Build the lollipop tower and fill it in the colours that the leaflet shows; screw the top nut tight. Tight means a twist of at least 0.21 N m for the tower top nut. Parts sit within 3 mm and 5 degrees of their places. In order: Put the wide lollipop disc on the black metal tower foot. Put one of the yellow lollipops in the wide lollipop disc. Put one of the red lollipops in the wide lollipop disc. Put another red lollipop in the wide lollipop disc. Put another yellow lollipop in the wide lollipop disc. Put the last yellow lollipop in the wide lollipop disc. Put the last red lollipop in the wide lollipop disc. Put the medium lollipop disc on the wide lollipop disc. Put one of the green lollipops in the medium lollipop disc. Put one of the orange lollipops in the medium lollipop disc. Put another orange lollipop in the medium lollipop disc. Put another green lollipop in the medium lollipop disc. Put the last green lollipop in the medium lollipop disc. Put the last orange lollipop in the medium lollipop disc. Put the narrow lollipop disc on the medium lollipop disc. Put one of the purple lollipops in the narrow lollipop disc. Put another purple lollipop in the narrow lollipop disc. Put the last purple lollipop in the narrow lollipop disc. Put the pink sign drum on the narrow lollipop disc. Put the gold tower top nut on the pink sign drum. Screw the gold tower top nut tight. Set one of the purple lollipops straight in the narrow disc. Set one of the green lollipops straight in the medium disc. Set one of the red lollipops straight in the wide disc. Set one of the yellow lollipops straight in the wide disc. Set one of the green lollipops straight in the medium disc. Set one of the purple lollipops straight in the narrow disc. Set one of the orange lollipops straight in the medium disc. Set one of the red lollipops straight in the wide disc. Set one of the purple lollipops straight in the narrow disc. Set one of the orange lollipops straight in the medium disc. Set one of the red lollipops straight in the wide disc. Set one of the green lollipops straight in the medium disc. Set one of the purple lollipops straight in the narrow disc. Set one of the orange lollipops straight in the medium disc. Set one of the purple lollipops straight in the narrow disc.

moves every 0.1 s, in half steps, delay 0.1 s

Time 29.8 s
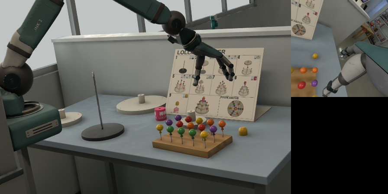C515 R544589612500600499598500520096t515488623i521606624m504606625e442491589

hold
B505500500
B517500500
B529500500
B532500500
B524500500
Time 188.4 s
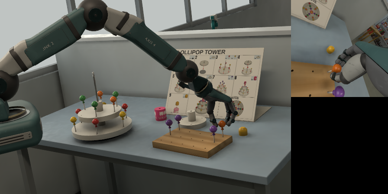C515 R549630620500600500596500527026t515526624i521566625m504567625e457522589

Rt500503500i500496500m500495500
Rt500503500i500495500
Rt500504500m500495500
Rt500499500i500501500m500495500
Rt500501500i500498500m500499500
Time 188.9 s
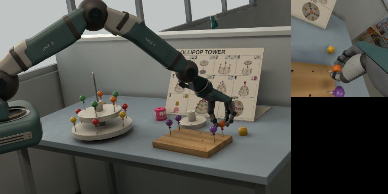C515 R549630620500600500596500527019t515528624i521561626m504562626e457522589

Rt500505499i500496499m500500499
Rt500508498i500495499
Rt500506499i500497499
R498490499t501506499i500496499
R500472500t501505499m500498499
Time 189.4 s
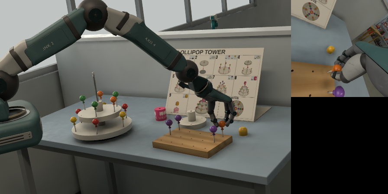C515 R549629620500600500596501527018t515528624i521561626m504562625e457522589

R494450500
R483434504
R462432510500496500500
R433446516500494500500t501506499
R407460523500490500500i500495498
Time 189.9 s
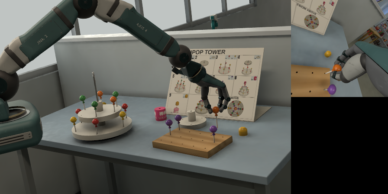C515 R543615621500600500596500529018t515528624i521561626m504562625e451511589

R389466528499488502500t501507498
R380470532499486502500
R378472535500486503500t501509498i499494498m500497499
R377470536500486503500t501508498
R378470538500484503500
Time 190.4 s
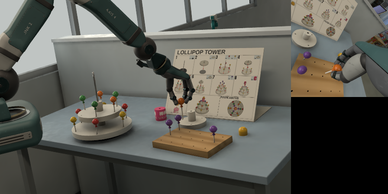C515 R513606629500600500592500540017t515529624i521560625m504561625e433493589

R378472540499480502500
R379472546499478502500
R380470550500478503500
R381470556500476503500
R383470560502474501500
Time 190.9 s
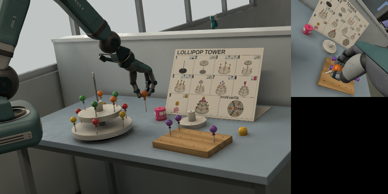C515 R482598640500600500582500557017t515529624i521560625m504561625e413482587

R384470564500472500500
R385470567499470502500
R386472571499468502500
R388470575500468503500
R388470575500468503500
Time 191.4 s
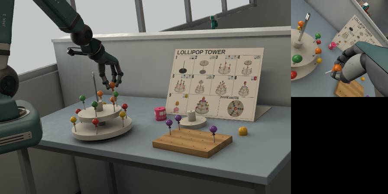C515 R453590656501600500564500577017t515529624i521560625m504561625e397477584

R388474578502468501500
R388480578502468501500
R396498572500470503500
R411526561500476503500
R432554545502482501500
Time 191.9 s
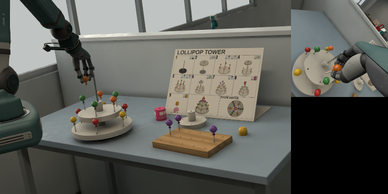C515 R427587674501600499540500592017t515529624i521560625m504561625e391476585

R454576529502488501500
R473578516
R487560510
R495534503
R497514500
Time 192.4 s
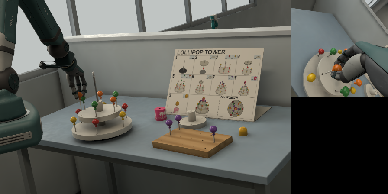C515 R419603680500600500533500594017t515529624i521560625m504561625e395481600

hold
hold
hold
R496506499500494497500
R493510499498490493500
R494508500498492496500
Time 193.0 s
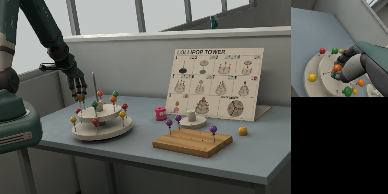C515 R418605680501600500532500595017t515529624i521560625m504561625e395482602

hold
hold
hold
R498504499
R498510499
R498514499
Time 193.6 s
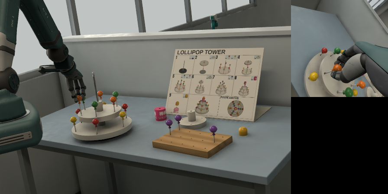C515 R418606680503600499529500596017t515529624i521560625m504561625e395482603

R500514500
R500512500
R500512500
R498508499
R497504497
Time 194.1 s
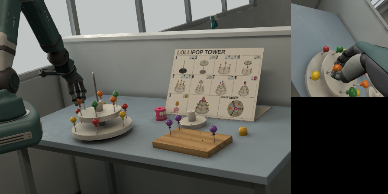C515 R418610680503600499529500596017t515529624i521560625m504561625e396484606

R498502496
hold
R500502500
hold
R500502500
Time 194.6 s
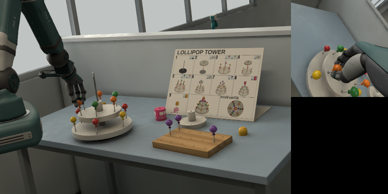C515 R417611679503600499529500596017t515529624i521560625m504561625e396484606

hold
R500500500
hold
hold
R501500498502502501500
R503500497500506503500
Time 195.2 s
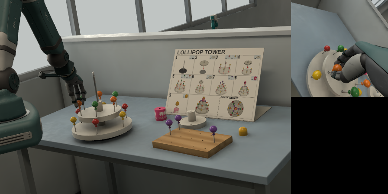C515 R417611679503600499529500596017t515529624i521560625m504561625e396484606

R503500497500504503500
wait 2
Rt500504499i500497499m500499500
Rt500501500i500499500m500499500
Rt500498500i500502500m500502500
Rt500496500i500504500m500504500
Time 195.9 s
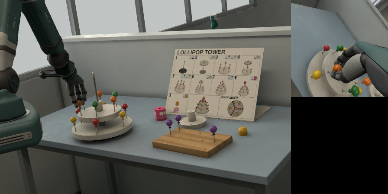C515 R418611679501600500531500595018t515528624i521561625m504561625e396484606

Rt500493500i500510500m500509500
Ri500510500m500508500
Rt500497500i500506500
hold
R500490500t500501500
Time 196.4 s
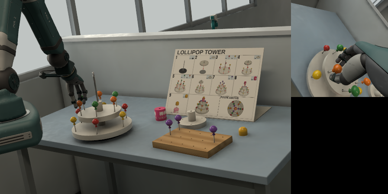C515 R418611679501600500531500595034t515522624i521571625m504571625e396484606

R500474500
R500450500
R501426498
R508406497502504501500
R520396496503510503500
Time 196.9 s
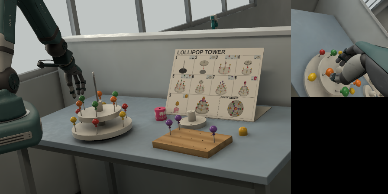C515 R418598679501600500531500595033t515522624i521571625m504571625e394480598

R536406492505518504500
R556428487506526508500
R577460481511536509500
R597492476514544512500
R611518472516548512500
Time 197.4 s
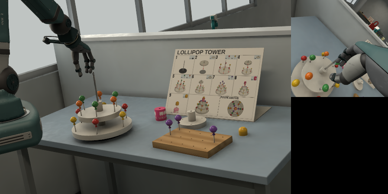C515 R431579676496600508553496585033t515522624i521571625m504571625e390476583

R617536471516550512500
R618546473518548510500
R619550475521546510500
R618552480522546508500
R618554483522544508500
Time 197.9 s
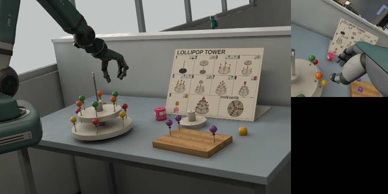C515 R461589671492596527585492552033t515522624i521571625m504571625e401479590

R618554488522540508500
R616552494522538508500
R616552500523536507500
R615554504525534505500
R614554508525532505500
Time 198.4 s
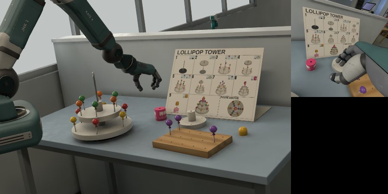C515 R491603671498588548598493518033t515522624i521571625m504571625e420490601

R613552513525530505500
R608552516525528505500
R605550516525526505500
R590548512520522504500
R572544509516516503500
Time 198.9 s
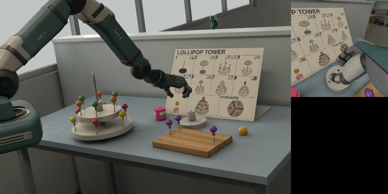C515 R519615676507575565600498491033t515523624i521571625m504571625e439509609

R546540505513510500500
R524538500506506500500
R508528497
R503514497
hold
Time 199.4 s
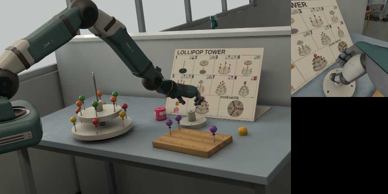C515 R528624677511571569599500485033t515522624i521571625m504571625e446521611

hold
hold
R500512500t500494500i500506500m500506500
R500526500
R500542500
R500552500
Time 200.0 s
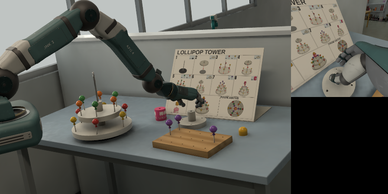C515 R528627677511571569599500484041t515519624i521575625m504575625e447523612

R500546500501500498500i500501500
R500532500
R501514498
R500504497
hold
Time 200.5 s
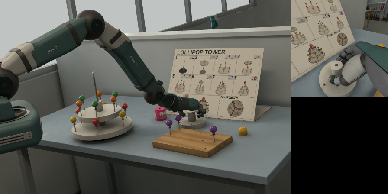C515 R528637677511571570599499485045t515517624i521577625m504577625e450531614

hold
Rt500505500i500495500m500496500
hold
Rt500505500i500495500m500496500
Rt500504500i500495500m500496500
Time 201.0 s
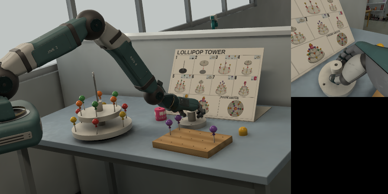C515 R528637677511571570599499484038t515520624i521573625m504573625e450531613

Rt500504500i500495500m500496500
Rt500504500i500495500m500496500
Rt500504500i500495500m500496500
Rt500504500i500495500m500496500
Rt500499500i500500499m500496501
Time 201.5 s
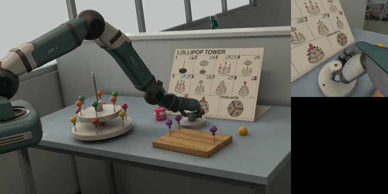C515 R528637677511571570599499484028t515525624i521568626m504568625e450531613

Rm500496501
Rt500502499i500497499m500501500
Rt501510498i500493499m500499499
Rt501517496i500489498m500498498
Rt502520495i499488497m500495498
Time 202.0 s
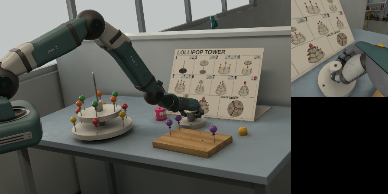C515 R528637677511571570599499484026t515525624i521566625m504566625e450531613

Rt502518496i499488497
Ri499487497
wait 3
R500484500
R500462500
R494432500
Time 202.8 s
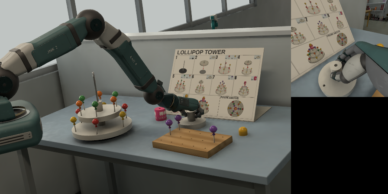C515 R528636677511571570599499484024t515526624i521566626m504566625e450530613

R486408501
R468394504500498500500
R451388505500494500500
R435392508500492500500
R424400511499492502500
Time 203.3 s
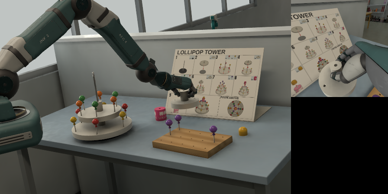C515 R522612678510570570599499486024t515526624i521566626m504566625e440511609

R419404512499490502500
R417404511500490500500
R416404512500490500500
R415406514499488502500
R409412514499488502500
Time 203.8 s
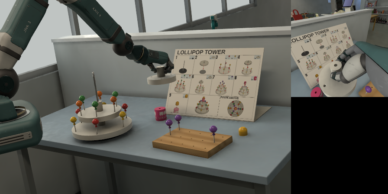C515 R501585680504570571600499495024t515526624i521566626m504566625e421490600

R400420515500486500500
R390434514500484500500
R383450516499482502500
R378466519499480502500
R374480518500478500500
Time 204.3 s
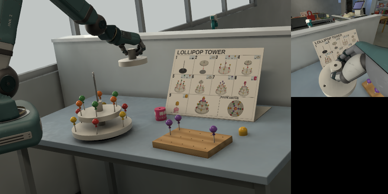C515 R474566682495571571600499508024t515526624i521566626m504566625e402479589

R374492518500476500500
R377498518499476502500
R395502515500480503500
R419506512502484501500
R447516510500490500500i499486496m501496499
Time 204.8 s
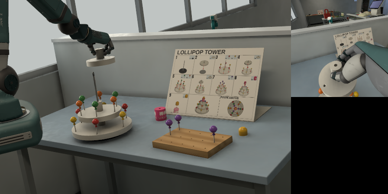C515 R444564686481571568596500527024t515526624i521566626m504566625e391475580

R471524506499494502500
R488516505
hold
hold
hold
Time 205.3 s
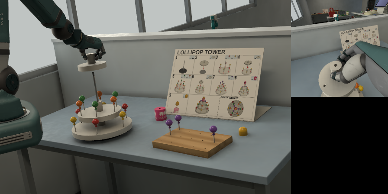C515 R436567687477571567595500532025t515526624i521566626m504566625e390475581

R500510500504500501500
R500518500507502501500
R500518500
R500512500
R500508500
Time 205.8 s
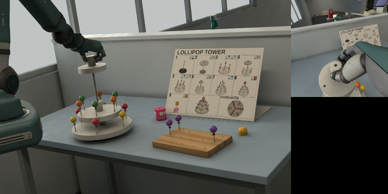C515 R436570688478569569595500531025t515526624i521566626m504566625e392476584

R500508500
R501510498
R500510497
hold
R500502500
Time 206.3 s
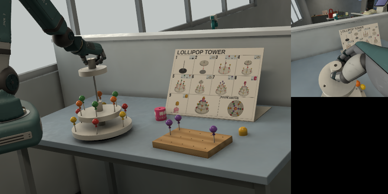C515 R436573687478569569595499531025t515526624i521566626m504566625e392476586

hold
hold
R500510500
R500526500
R500544500
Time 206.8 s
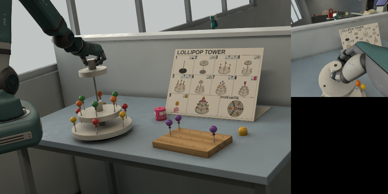C515 R436574688478569569595499531025t515526624i521566626m504566625e393477587

R500558500
R501568498
R500572500
R500568500
R500560500
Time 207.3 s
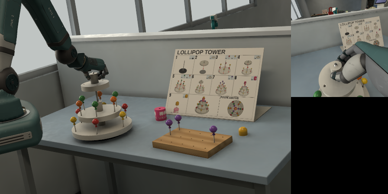C515 R436590688478569569595500531024t514526624i521566626m504566625e400481599

R501544498
R500530500
R500520500t504516496i500486495
R500516500
R500510500
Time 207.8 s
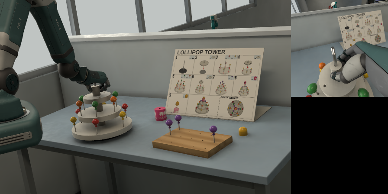C515 R436601688478569569595500531024t514526624i521566626m504566625e405487608

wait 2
R500500500t502513497i499489497m500498499
Rt501504499i500496499m500499500
Rt500499500i500501500m500501500
Rt500497500i500503500m500503500
Rt500496500i500504500m500505500
Rm500504500
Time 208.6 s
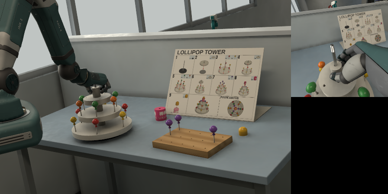C515 R436602688478569569595500531029t515524625i522568626m504568625e405488609

hold
Rt500499500
R500496500t500501500
R500482500
R501464498
R503448487500502500500
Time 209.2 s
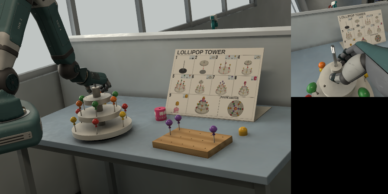C515 R436601688478569569595500531034t515522624i522571626m504571625e404487608

R508442475500504500500
R510446467500506500500
R512456465500506500500
R514470475498504499500
R522482487495502496500
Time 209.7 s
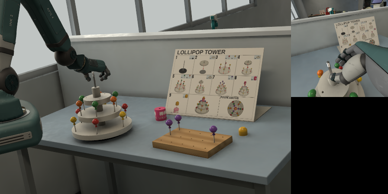C515 R438587681480568570596499527033t515522624i522571626m504571625e398479594

R540502487488500492500
R557522480482500487500
R579536473476500485500
R597544467470498482500
R608550461467496483500
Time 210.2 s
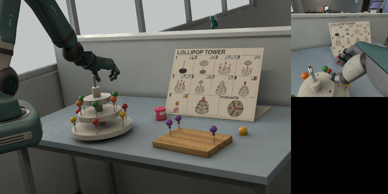C515 R451590676487578561596495527033t515522624i522571626m504571625e401480593

R612552459467496483500
R615552459466494484500
R615552459466492487500
R615552459465490488500
R613552457467488490500
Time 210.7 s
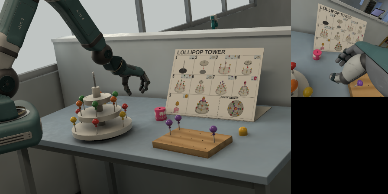C515 R479604665496594534593491535033t515522624i522571626m504571625e417487599

R613552457468486491500
R606550459470484492500
R590544466474486496500
R570536473481490497500
R544536482490494497500i499500500
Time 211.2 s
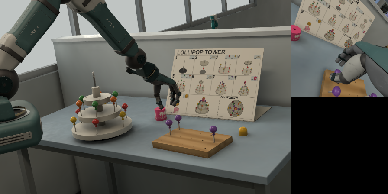C515 R507618654499600506587498549033t515522624i522571626m504571625e435500602

R522542490494496498500
R508542494
R503536497
R500522500
R500508500
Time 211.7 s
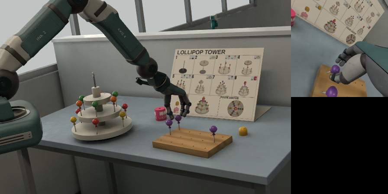C515 R513628652500600500585500552033t515522624i521571626m504571625e442508604

hold
hold
Rt500505500i500494500m500495500
hold
Rt500505500i500494500m500495500
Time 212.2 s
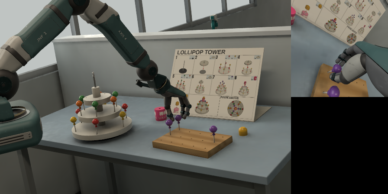C515 R513629652500600500585500552029t515524625i521568626m504569625e442509604

Rt500505500i500494500m500495500
Rt500505500i500494500m500495500
Ri500494500m500495500
Rt500501499i500497499m500499499
Rt500506498i500496498m500499499
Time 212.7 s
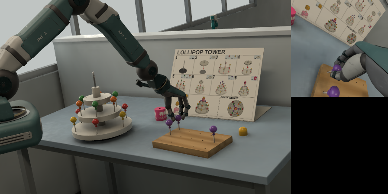C515 R513629652500600500585500552019t515528625i521561626m504563626e442509604

Rt501510497i500495498m500499499
hold
R500496500m500498499
R500482500t500508498i500494498
R497462500
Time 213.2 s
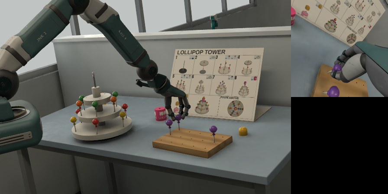C515 R513629652500600500585500552017t515530624i521561626m504563625e442509604

R489432501
R476412503500498500500
R451406508500494500500
R424408511500490500500
R409412514499488502500
